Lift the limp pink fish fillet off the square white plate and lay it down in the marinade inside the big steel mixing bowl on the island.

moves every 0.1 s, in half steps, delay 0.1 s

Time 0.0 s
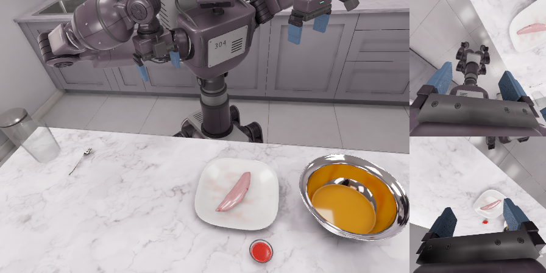C544 R457597423500600500583500556094e379580443 L566586438499600500417500444094e614555508

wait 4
Re502506495
hold
Re502510492
hold
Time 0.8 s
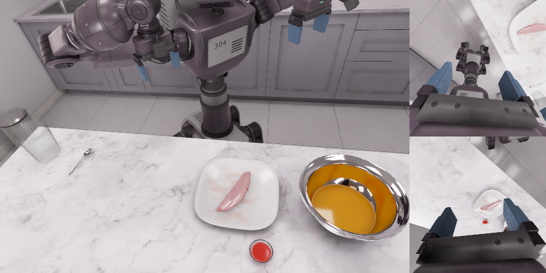C544 R457597423500600500583500555094e379581442 L566586438499600500417500444094e614555508

hold
Re502506495
hold
R500498500e501512490
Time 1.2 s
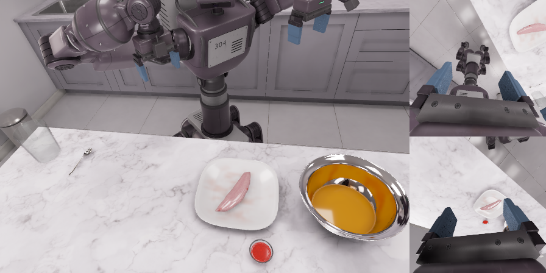C544 R457597423500600500583500556094e379583441 L566586438499600500417499444094e614555508

hold
hold
Re502506495
hold
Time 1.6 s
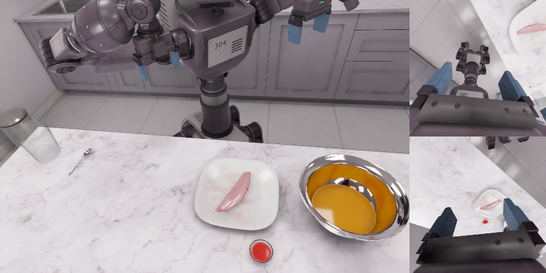C544 R457597423500600500583500556094e379584440 L566586438499600500417500444094e614555508

R500500500e502510492
Re502510492
hold
Re503506494
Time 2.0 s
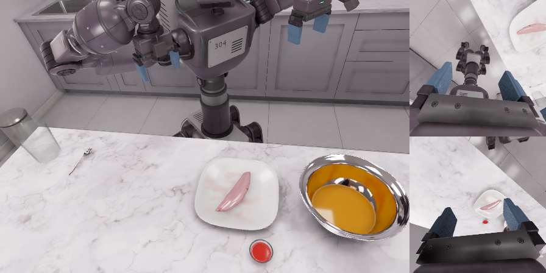C544 R457597423500600501583500556094e380586439 L566586438499600500417500444094e614555508

hold
Re502516487
R497500499
Re504518486
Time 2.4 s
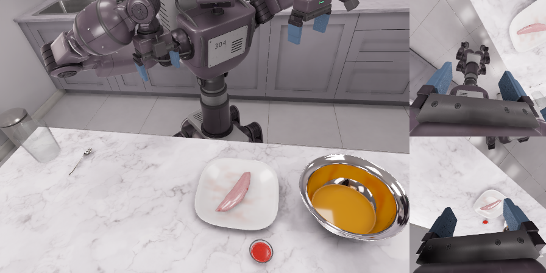C544 R457597423500600501583500556094e380588437 L566586438499600500417500444094e614555508

hold
R501504497500502500482e505516488
R501514486502508495500e500528488
R501528469503514489500
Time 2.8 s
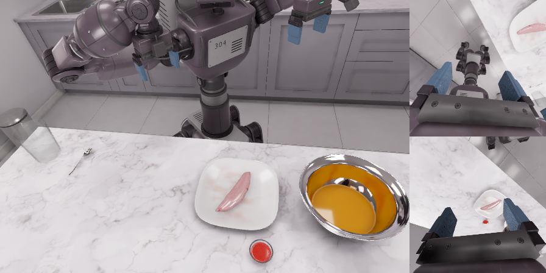C544 R457598423500600501584500555092e381592435 L566586438499600500417499444094e614555508

R504546450509520483500
R506560437511526480500
R515568429512530477500
R525570426511532480500
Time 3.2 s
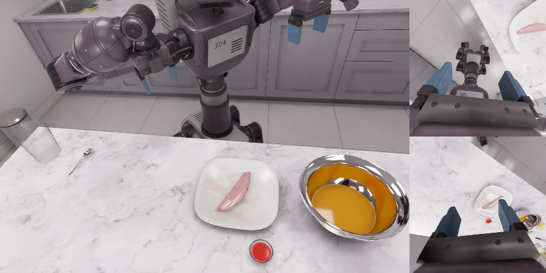C544 R458607413512599506590486541076e379603434 L566586438499600500417500444094e614555508

R535572427512534481500
R542568432512532484500
R541554447509526488500e510462497
R539540459508520493500e512444498
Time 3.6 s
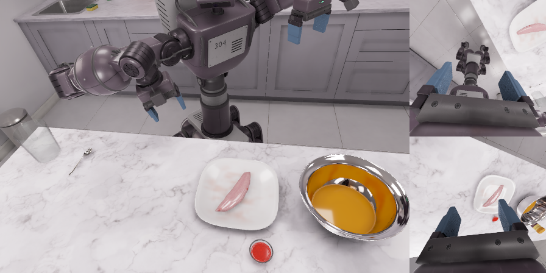C544 R465621399526596510594473519076e380601433 L566586438499600500417500444094e614555508

R535532469506518494500e518452492
R533530470504518495500e522490478
R538530469505518497500e525536463
R543534471506518499500e536570450 Le501502497
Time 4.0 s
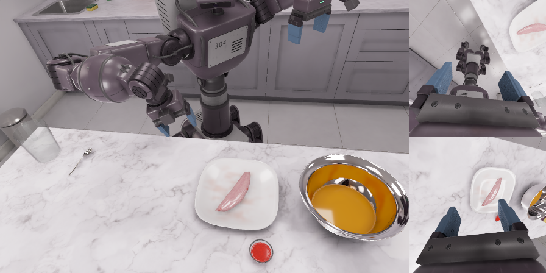C544 R471627393530595511595469507076e383596431 L566586438499600500417499444094e614555508

R549536472507518501500
R556536468506520503500e551572448
R568544466506526506500e570576442
R583556460506532510500e586566437
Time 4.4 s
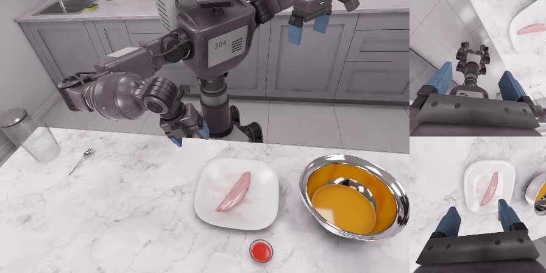C544 R482635387530595512595470492076e395614418 L566586438499600500417500444094e614555508

R589564454504534516500e595550441
R582570458502536520500e593542449
R571574462498534522500
R557582467497534523500
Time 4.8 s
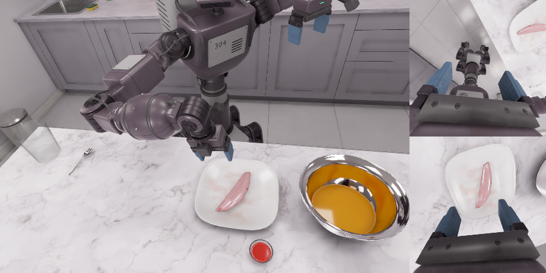C544 R499648378522597508593482469076e413623407 L566586438499600500417500444094e614555508

R546588472496532525500
R536592478493530525500
R521592484492528523500
R510584490494522517500
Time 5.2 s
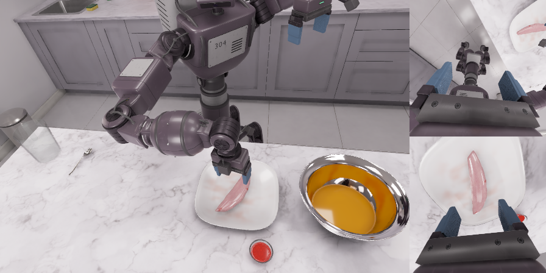C544 R508666373506600502586496450076e426631403 L566586438499600500417500444094e614555508

R503568494496512509500
R501546497
hold
R498506501500500500500
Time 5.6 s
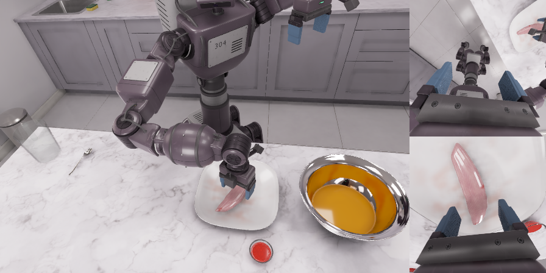C544 R509678372500600500582500443076e428635404 L566586438499600500417500444094e614555508

hold
hold
R500500500
R501502502
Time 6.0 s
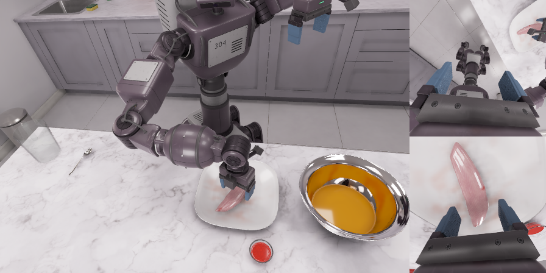C544 R509678372500600500582500443076e428635404 L566586438499600500417500444094e614555508

R502506503502500499500
R501510506
R500512504
R502512503
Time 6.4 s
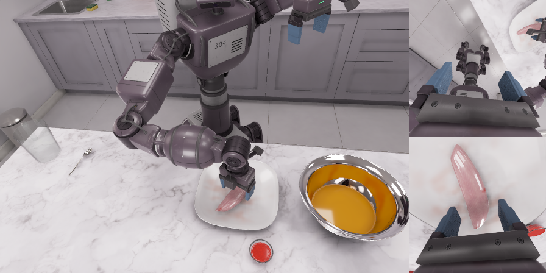C544 R509680373500600501582500443076e428636404 L566586438499600500417500444094e614555508

R501512502
R500512500
R499512498
R502512499
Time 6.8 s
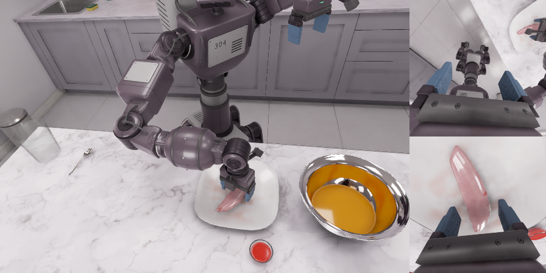C544 R509682373500600501582500443076e428637404 L566586438499600500417500444094e614555508

R500512500
R501512502
R500512500
R500514500
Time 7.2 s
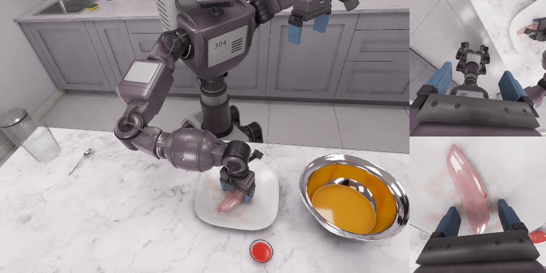C544 R509684373500600501582500443076e428638405 L566586438499600500417500444094e614555508

R500514500
R500512500
R500512500
R500500500
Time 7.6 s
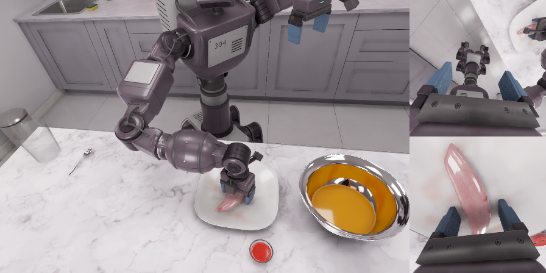C544 R509686373500600501582500443076e429639405 L566586438499600500417499444094e614555508

hold
hold
hold
hold
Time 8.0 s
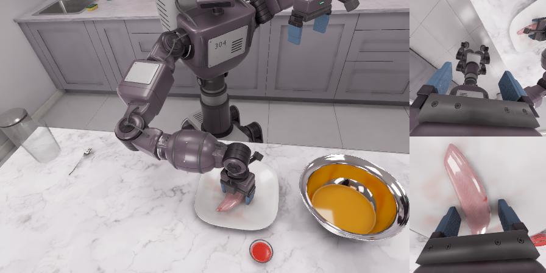C544 R509686373500600501582500443076e428638405 L566586438499600500417500444094e614555508

hold
R500500500500500500460
R500500500500500500460
R500500500500500500460
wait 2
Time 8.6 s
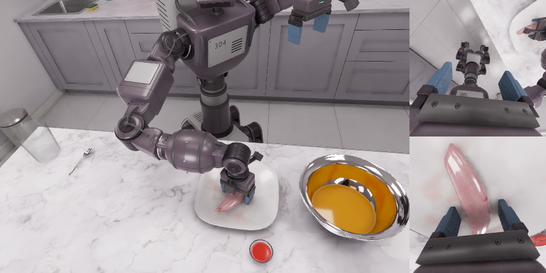C544 R509686373500600501582500443071e428638405 L566586438499600500417500444094e614555508

R500500500500500500469
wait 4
R500500500500500500497
hold
hold
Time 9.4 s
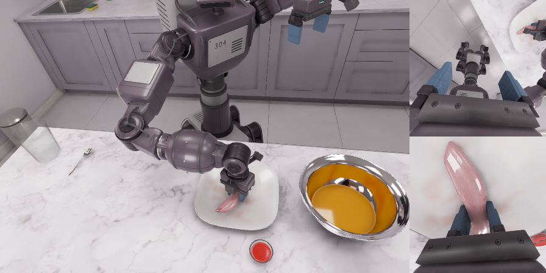C544 R509686373500600501582500443034e428638405 L566586438499600500417500444094e614555508

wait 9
R500482500
R500460500
R500430500502506499500
R501412502501514497500
R503398501504524495500
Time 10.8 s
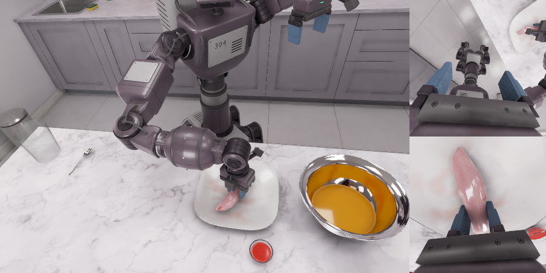C544 R509677373501600501581500441034e428633403 L566586438499600500417500444094e614555508

R503398501505532493500
R503396501505536493500
R503394501505538493500
R512394498505538493500e508452491
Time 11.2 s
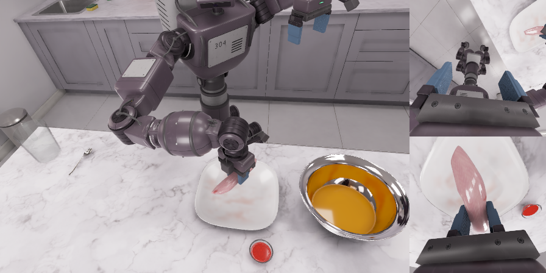C544 R510656373506600503566499425034e428625402 L566586438499600500417500444094e614555508

R524402493504538491500e516444488
R550426487502538492500
R575452483502538492500
R596478478501536490500
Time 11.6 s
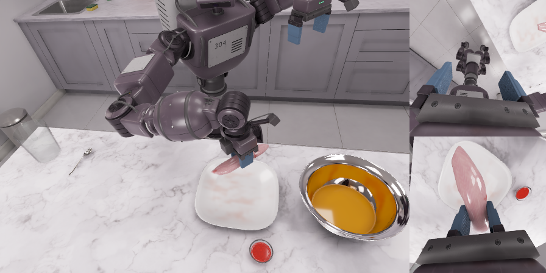C544 R514640372511599503547497412034e431618400 L566586438499600500417500444094e614555508

R603492474501536490500
R603498474500538491500
R603498474500538491500
R604500473497538490500
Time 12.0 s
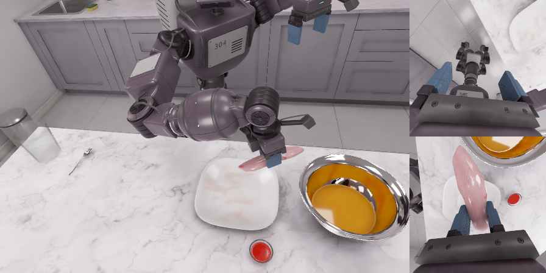C544 R536637366518598500519497402034e454618397 L566586438499600500417500444094e614555508

R604502473497536490500
R604502473497536490500
R603500471497538490500
R603500471495538491500
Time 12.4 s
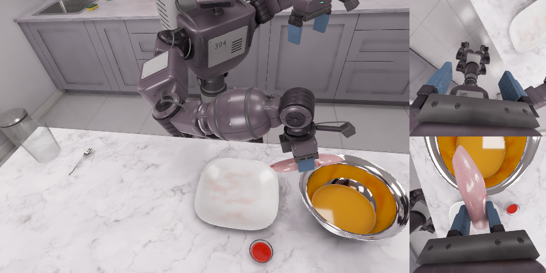C544 R557637361523597494493495400034e473616399 L566586438499600500417500444094e614555508

R602506472495538491500
R595514473493536492500
R585524475493532492500
R559530483494526494500
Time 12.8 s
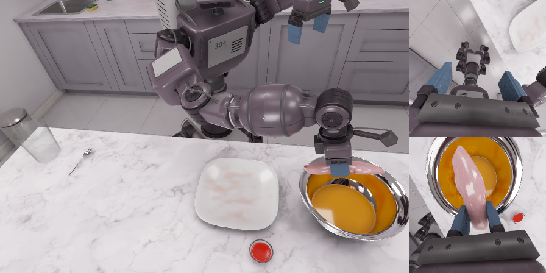C544 R577639355526595485468494406034e493612405 L566586438499600500417500444094e614555508

R531532489495518496500
R509522492496510498500
hold
hold
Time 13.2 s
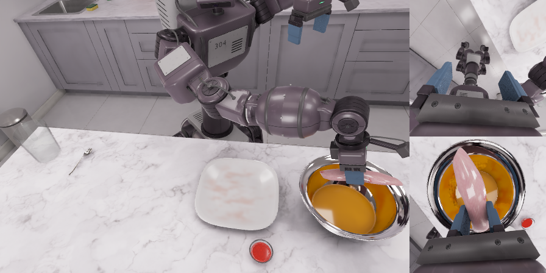C544 R583644353526594480457492410034e498613408 L566586438499600500417500444094e614555508

R501500502
hold
R498510501
R499526503
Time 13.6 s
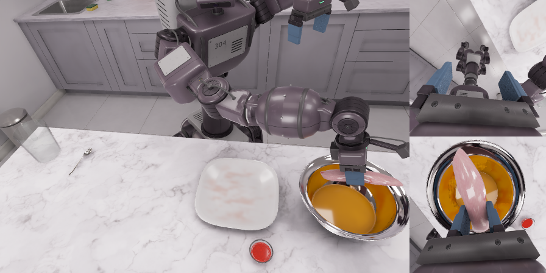C544 R583644353526594479457492410034e498613408 L566586438499600500417500444094e614555508

R499550503
R499574503
R499592503
R499600503
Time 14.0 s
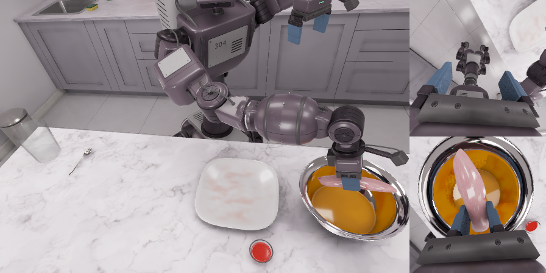C544 R583655354526594479457492410034e496621408 L566586438499600500417500444094e614555508

R500596500499498498500
R500588500
R500572500
R501552502
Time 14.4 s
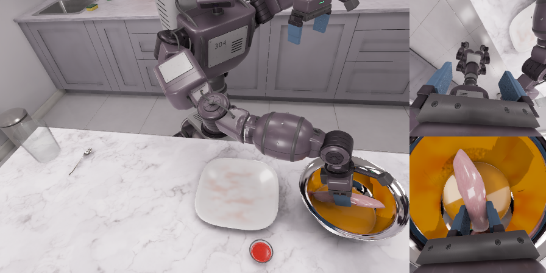C544 R583672354527594479458492410034e496628409 L566586438499600500417500444094e614555508

R500538500
R500532500
R498524501500502500530
R500512500
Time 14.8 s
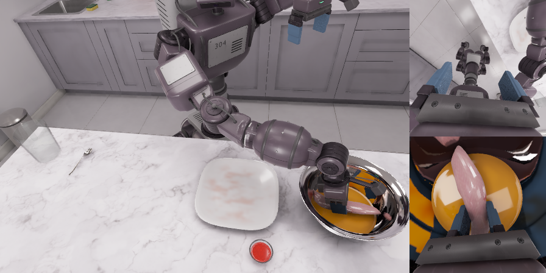C544 R583681354527594479458492410034e498632410 L566586438499600500417500444094e614555508

R499502498500500500500
hold
hold
hold
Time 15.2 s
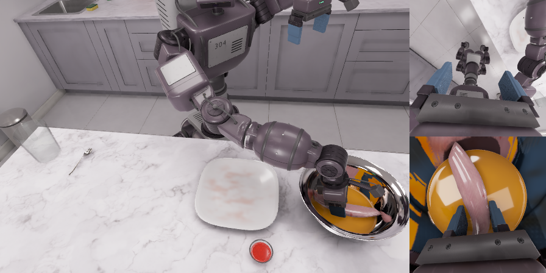C544 R583682354527594479458492410058e498632411 L566586438499600500417500444094e614555508

hold
hold
hold
hold
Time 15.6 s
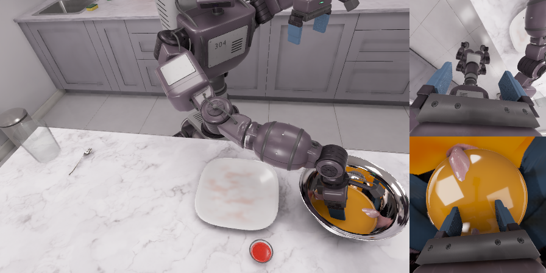C544 R583683354527594479458492410064e498632411 L566586438499600500417500444094e614555508

R500476500
R500450500e494484494
R500414500
R499398503500500500530
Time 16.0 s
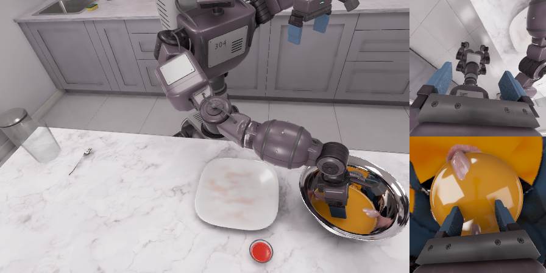C544 R583676354527594479458492410064e497629410 L566586438499600500417500444094e614555508

R498384504
R493384508
R481388520
R469394534
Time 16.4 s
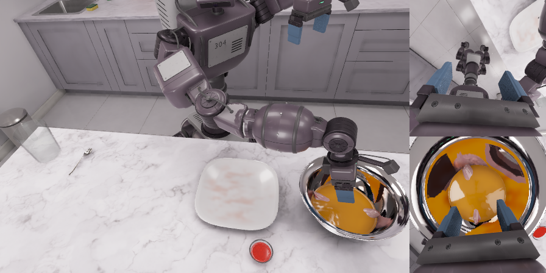C544 R582653355527594479458492410085e493619406 L566586438499600500417500444094e614555508

R455410546
R452424550
R459446542503500501500e453496483
R473464529e472498491
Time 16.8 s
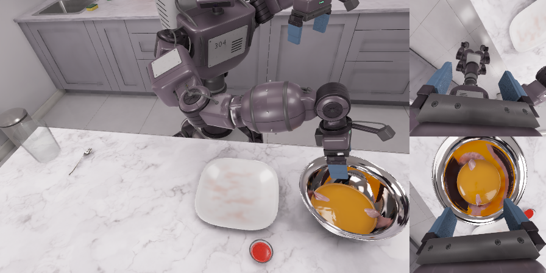C544 R574636364527594479458492410094e481615401 L566586438499600500417500444094e614555508

R487484517
hold
hold
R500502500
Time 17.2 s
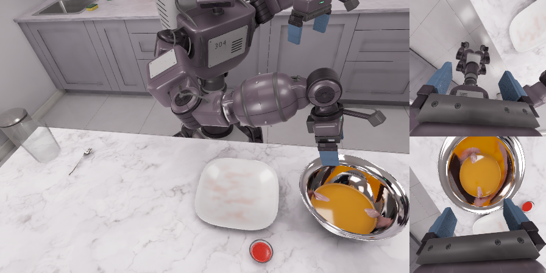C544 R571632367527594480457493410094e479615401 L566586438499600500417500444094e614555508

hold
hold
hold
hold
